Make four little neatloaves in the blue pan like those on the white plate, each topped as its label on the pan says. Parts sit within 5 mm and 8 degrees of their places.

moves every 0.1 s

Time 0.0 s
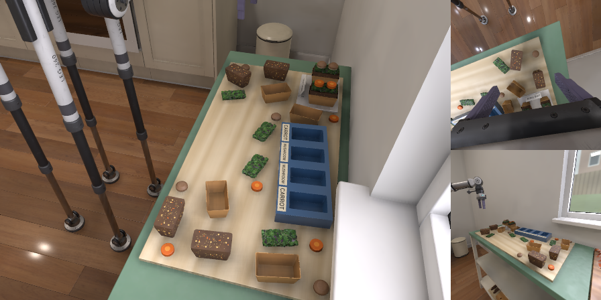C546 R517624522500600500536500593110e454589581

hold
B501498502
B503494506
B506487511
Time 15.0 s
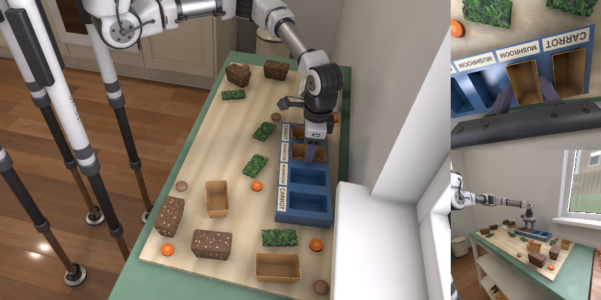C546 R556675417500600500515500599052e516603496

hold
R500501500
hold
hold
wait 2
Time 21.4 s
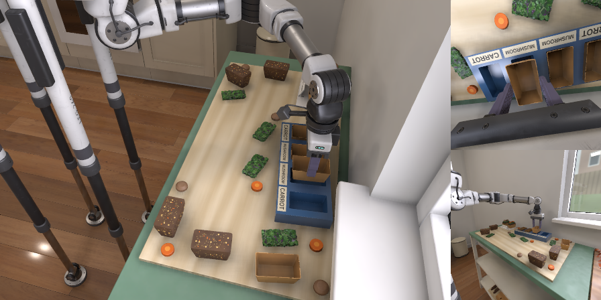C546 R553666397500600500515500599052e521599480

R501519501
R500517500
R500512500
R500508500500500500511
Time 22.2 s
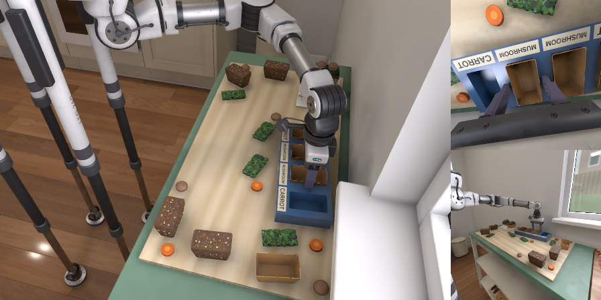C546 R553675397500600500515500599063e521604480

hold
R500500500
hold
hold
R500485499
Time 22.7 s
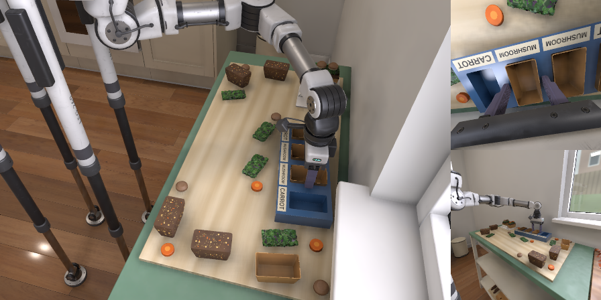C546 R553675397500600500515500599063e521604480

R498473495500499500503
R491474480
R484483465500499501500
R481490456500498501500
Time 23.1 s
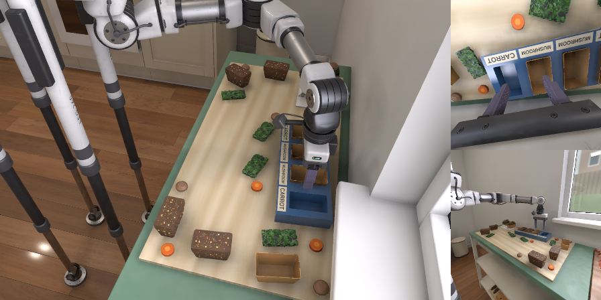C546 R550665389500600500513500599066e522599474

R481495454500498500500
R480498455500498500500
R480499455500498500500
R480500454500498500500
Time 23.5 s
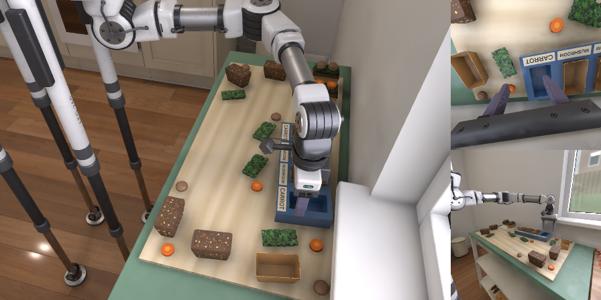C546 R541664367500600500510500600066e522599456

R480501454500498500500
R481503455
R481505455499498500500
R481508456
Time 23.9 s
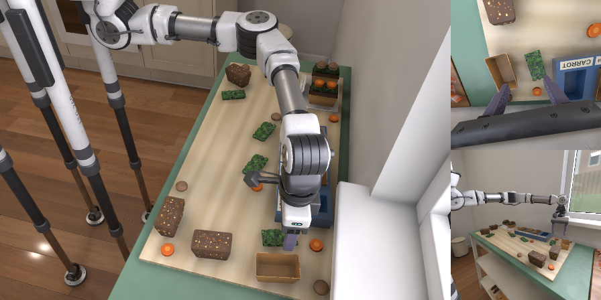C546 R532665347499600500507500600066e519600437

R482512459500498500500
R487516470
R492518482499499499500
R497512493
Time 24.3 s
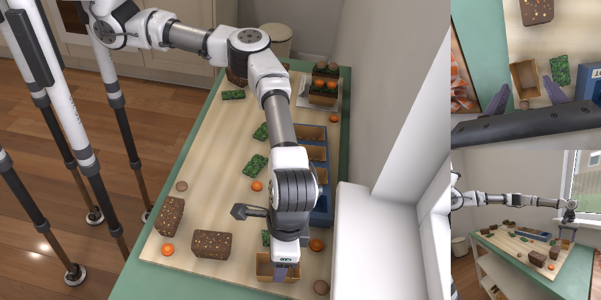C546 R528671336499600501505499600066e514604424

hold
hold
R501504501500500500497
R502508502500500500496
R502509502
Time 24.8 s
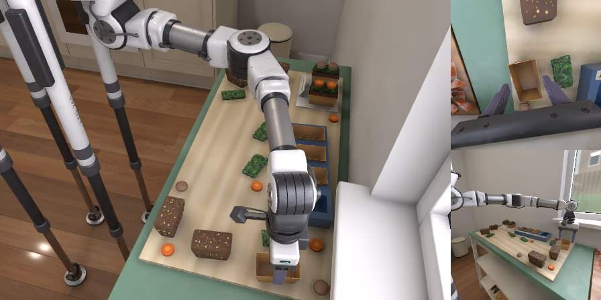C546 R528674336500600500505500600064e514605424

R501507501
R500504500500500500497
R500502500
R500501500500500500497
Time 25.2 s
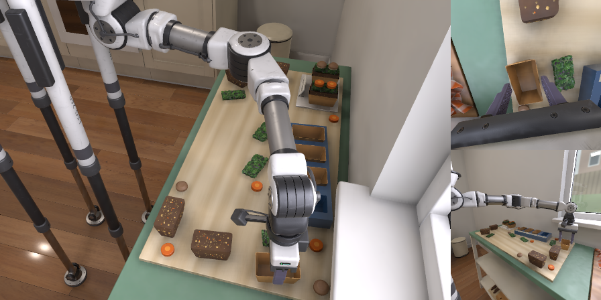C546 R528676336500600500505500600059e514606424

hold
R500500500500500500497
hold
R500500500500500500497
hold
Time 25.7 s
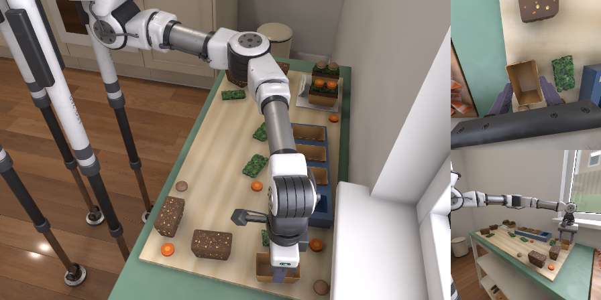C546 R528676336500600500505500600053e514606424

hold
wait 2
R501485502500501500500
R503471506
R509465517500502500500
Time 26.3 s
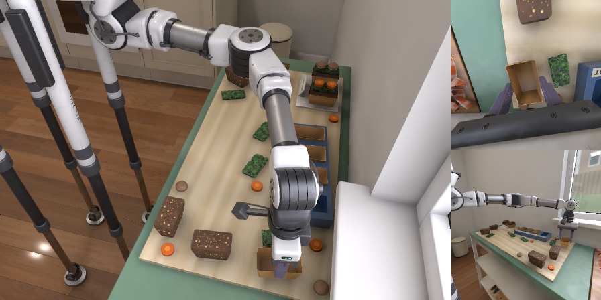C546 R529670337500600500506500600052e515603426

R516469529500503500500
R522479538
R524488543500502500500
R524495544501503500500
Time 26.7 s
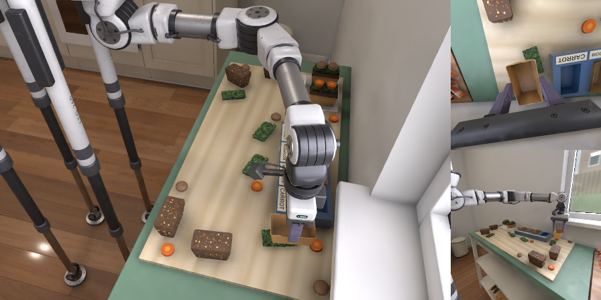C546 R537660353500600499509501600052e520597441

R525500544501503500500
R525504545500503500500
R524507543
R518510533500502500500
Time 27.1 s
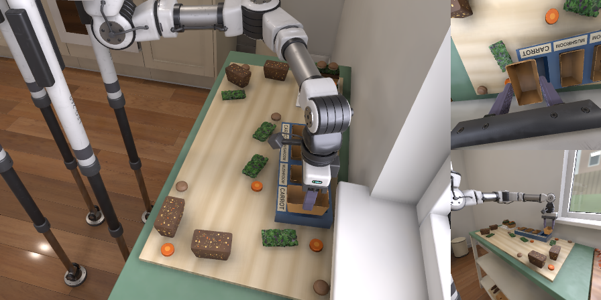C546 R547661372500600499513501599052e522598458

R511512520
R505509509
R502503503501500500500
hold
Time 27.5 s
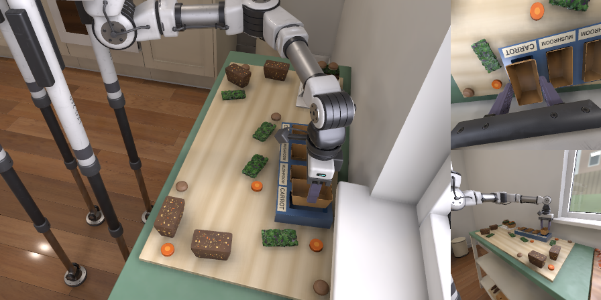C546 R550665377500600500515500599052e522599462

hold
R500509500
R500518500500500501500
R500520500
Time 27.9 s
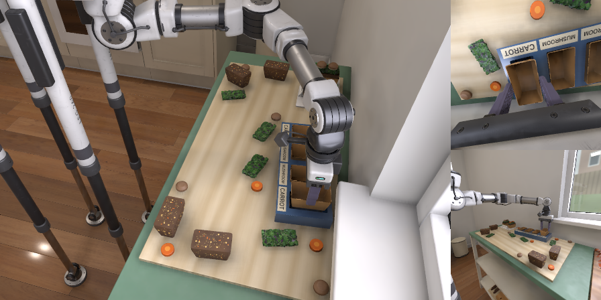C546 R550667377500600500515500599052e522601462

R501516500
R500512500
R500508500499500500511
R500505500
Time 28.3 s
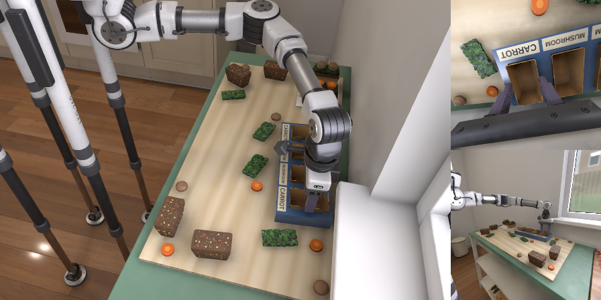C546 R550674377499600500515500599052e522604462

R500503500
hold
hold
hold
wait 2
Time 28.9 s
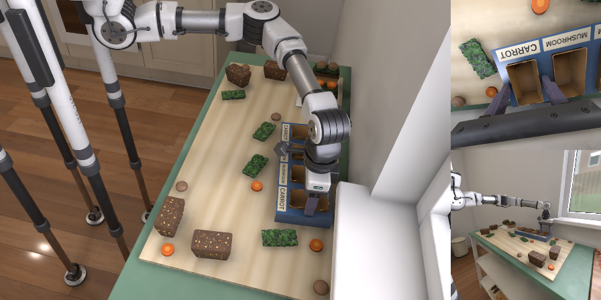C546 R550675377499600499515501599063e522604462

R499486506501494500500
R496474513500488500497e500488514
R492473527500481500500e498489532
R488479541500476500500e496489543
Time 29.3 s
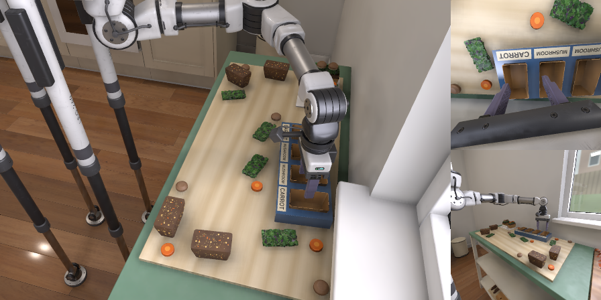C546 R548667383500600500498500600063e522601469

R487485548500475500500e492488551
R485491550500475500500
R485495551500474501500
R486496551500474501500
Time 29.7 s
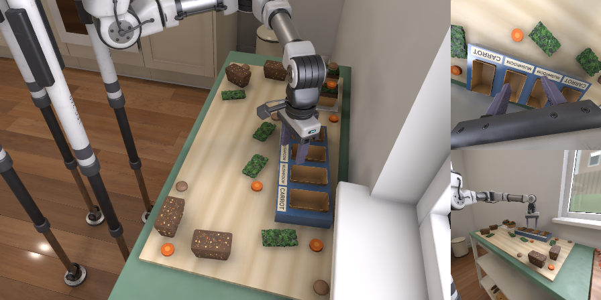C546 R542662407501600499456501590060e518596491

R486498552501474501500
R485499552501474501500
R485499551500474500500
R485499551500474500500
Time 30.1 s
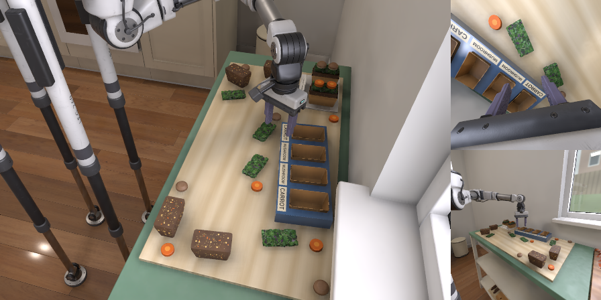C546 R536661426501600500429501570060e507593512

R486500551500474501500
R486500551500475501500
R485500551501475500500
R485500551501474500500
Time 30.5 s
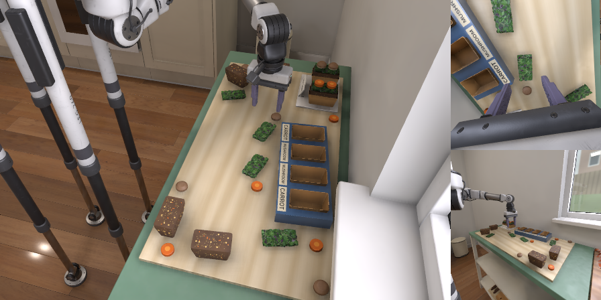C546 R529661451501600500406501533060e491591530

R486500551500474501500e456499533
R486500551500475501500e453500531
R485501551500475500500e451500527
R485501551501474500500
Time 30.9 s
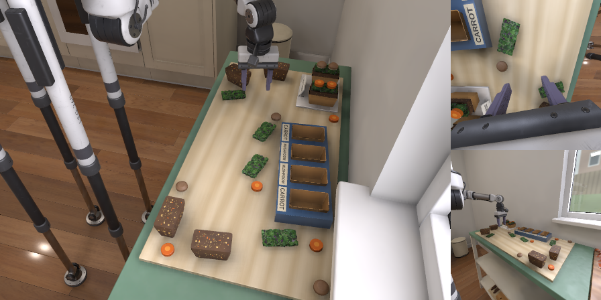C546 R523661471501600500400501500060e471591543

R485501550501474500500
R486502550500475500500
R486503551500475500500
R486505551500474500500
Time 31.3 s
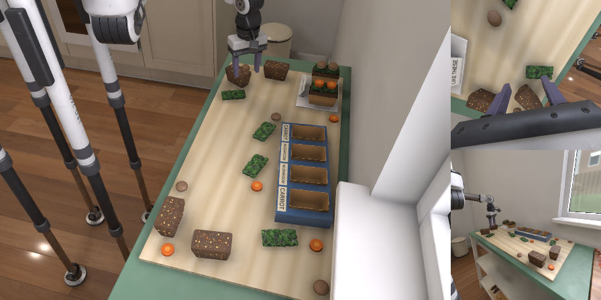C546 R516662495501600500409501458060e449590550

R486508550500474500500
R486512547500476501500
R490515536501480501500
R494516522501485500500
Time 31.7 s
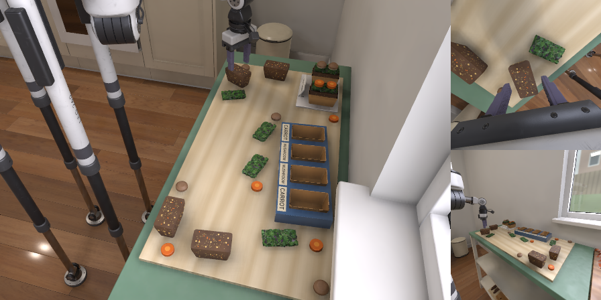C546 R511667513500600500428500430060e432591552

R498511509
R499504503500498500500
R500500500
hold
hold
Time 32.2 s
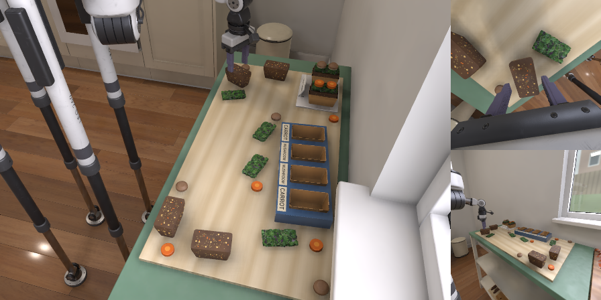C546 R510669514500600500431500427060e431592552

hold
R501505499500500500497
R502511499
R502511499
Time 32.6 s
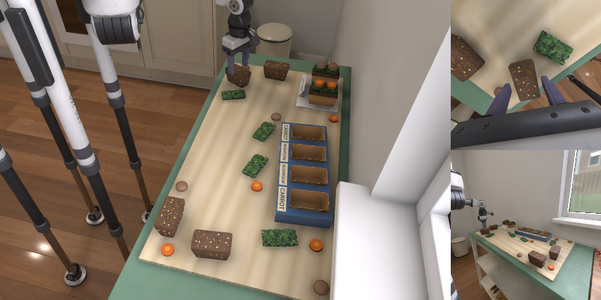C546 R511672514500600500431500427057e432593552

R501508499
R500505499500500500497
R500503500
R500502501500500500497
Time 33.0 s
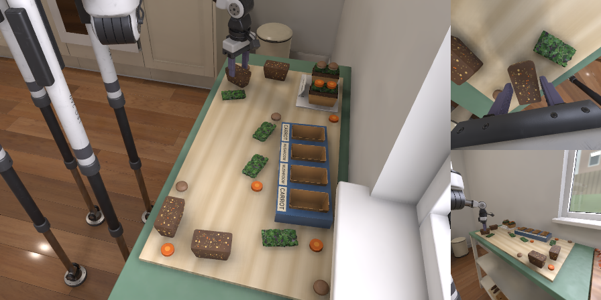C546 R511674514500600500431500427051e433595552

hold
R500500500500500500497
hold
R500500500500500500497
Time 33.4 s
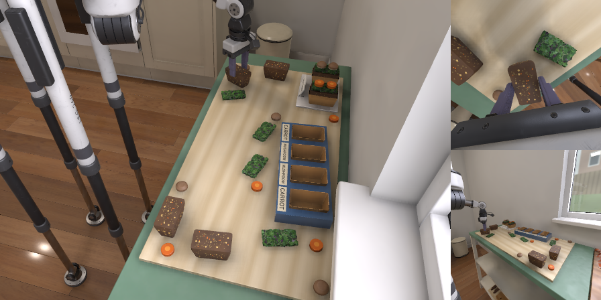C546 R511674514500600500431500427048e432595552

hold
R500500500500500500497
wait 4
R501485498500498500500
R503470494500496500500
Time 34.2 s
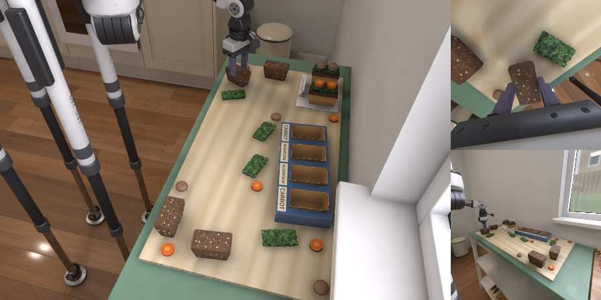C546 R511674514500600500432500427045e432594552

R510464483500493500500e512485498
R517465472500492500500
R522472464500491500500
R525480460500491500500
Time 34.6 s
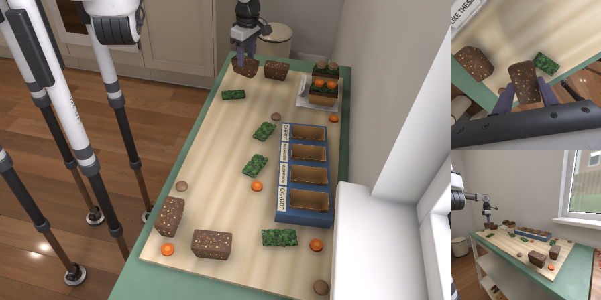C546 R517658503500600500441500419045e442587551

R526487457500491500500
R527491457500491499500
R527495456500491499500
R527497456499491500500
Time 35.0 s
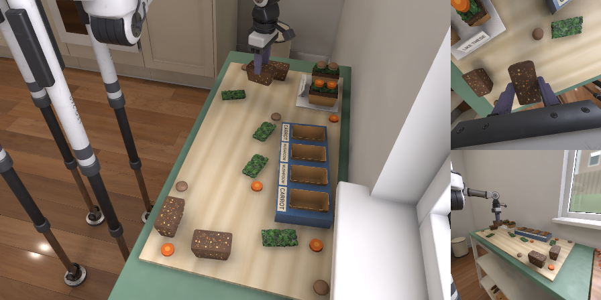C546 R528654487500600501451501413045e464583545

R527498456499491500500
R527499456500491499500
R527500456500492499500
R527500456500492500500
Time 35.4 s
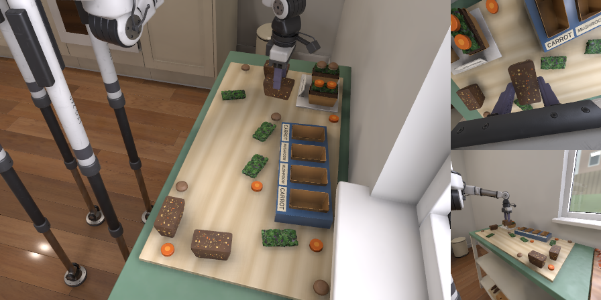C546 R541653465500600500465500406045e484583533

R527501456499491500500
R527503456499491499500
R526506456500491499500
R525508458500491500500
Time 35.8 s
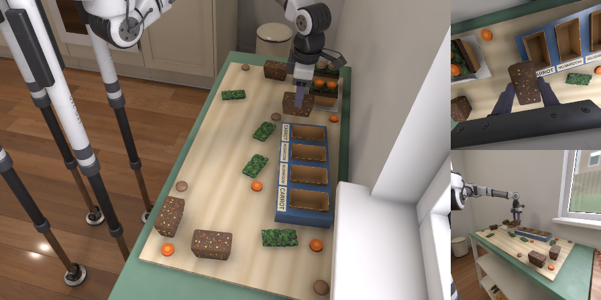C546 R551655449500600500476500403045e500584518

R519511468500493500500
R512513481500495499500
R506508492
R502502498
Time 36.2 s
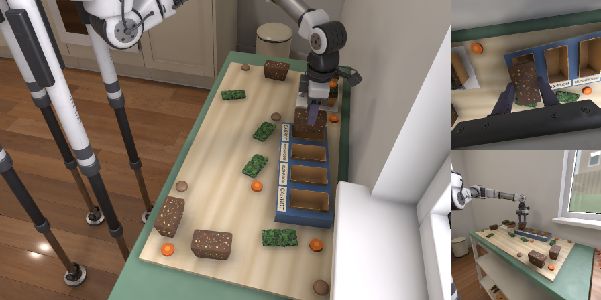C546 R559660437500600500486500401045e508587509

hold
hold
hold
R501510500
R502521500499500501500
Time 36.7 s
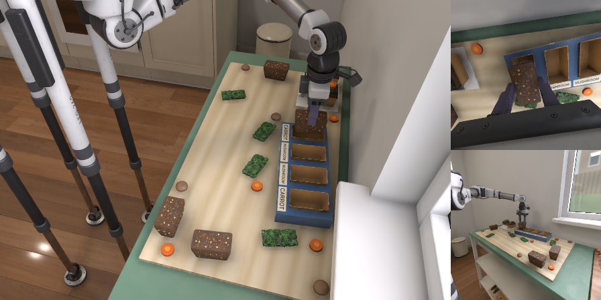C546 R559661437501600500486500401045e508588509

R501524500e504517499
R500520501500500500500e502514501
R500514500
R500510500500500500512
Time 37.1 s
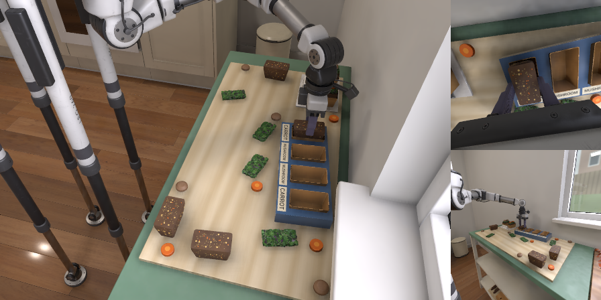C546 R559670437500600500486500401045e509593509

R500506500
R500503500
R500501500
hold
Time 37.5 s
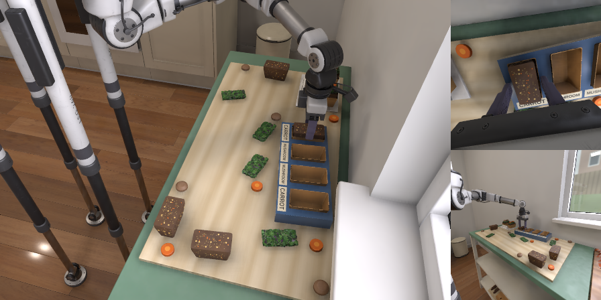C546 R559672437500600500486500401057e509594509

hold
hold
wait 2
R499485502
R498472508500501499503
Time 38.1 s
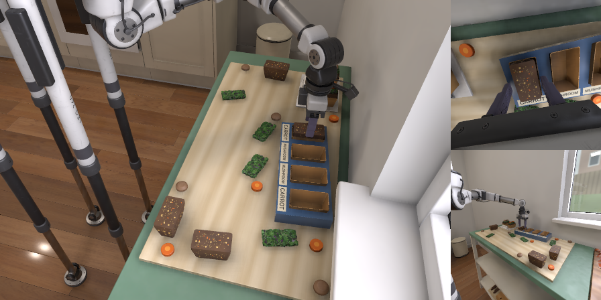C546 R559668437500600500486500401057e509593509

R495475525500502498500
R492487543500503497500
R491496553499503497500
R490499554499503496500
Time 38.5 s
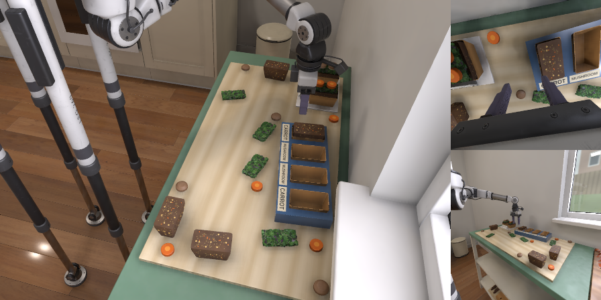C546 R556663453504600499482500402060e498588522

R490500553500504496500
R490500553500504497500
R490500554499503497500
R490500554499503497500
